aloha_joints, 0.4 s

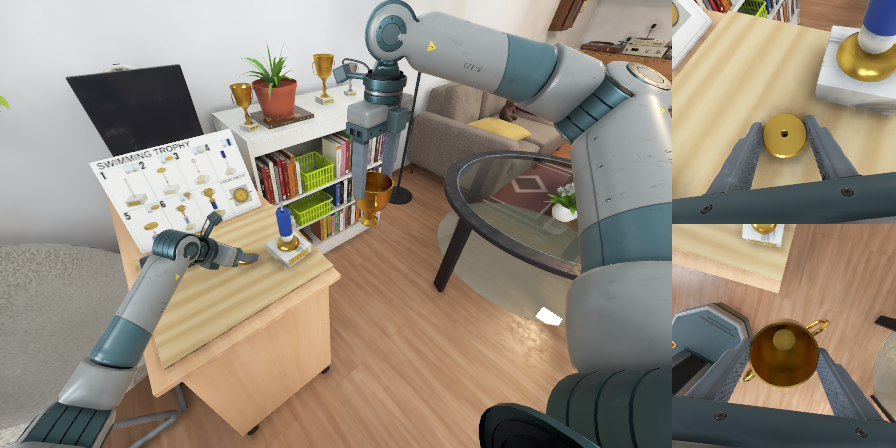R joints 108 50 -85 109 -73 103 -142, 543 -274 336, 0 0 -100, 41 -91 0, 80. L joints 40 15 -36 90 -141 73 -4, 746 31 26, 47 -45 -76, -68 -73 0, 54. Torso joints 652. Camera 134 -32 635, 70 -27 -66, -36 -93 0
[0.699, 0.262, -0.635, 1.575, -2.459, 1.275, -0.073, 0.42, 1.879, 0.870, -1.490, 1.903, -1.273, 1.796, -2.485, 0.63, 0.652]

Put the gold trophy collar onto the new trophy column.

[0.745, 0.262, -0.628, 1.619, -2.441, 1.349, -0.034, 0.35, 1.880, 0.870, -1.490, 1.904, -1.272, 1.797, -2.485, 0.55, 0.652]
